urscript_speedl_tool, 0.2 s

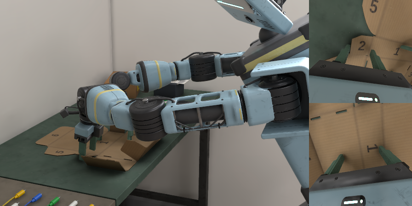R -149 663 1660, -10 95 -29, -95 0 32, 105. L -227 653 1522, -13 97 19, 37 -13 92, 60. Base. Camera 680, 0 30 95, 100 1 0

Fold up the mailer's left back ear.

speedl(in_tool([0.000, 0.000, 0.000, 0.00, 0.00, 0.00]), a=5) # right
rq_move(12) # right
speedl(in_tool([0.017, 0.069, -0.057, -0.10, 0.00, 0.03]), a=5) # left
rq_move(127) # left
set_base([0.000, 0.001, 0.00])
